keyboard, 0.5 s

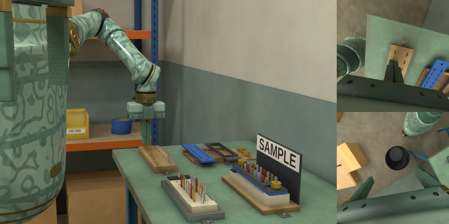R -130 47 418, 0 100 0, 14 0 99, 110. L -68 333 1304, 0 100 0, 97 1 26, 0. Base. Camera 384, 0 18 98, 100 -1 0

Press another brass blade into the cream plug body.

L> d6 r59 s16 x1
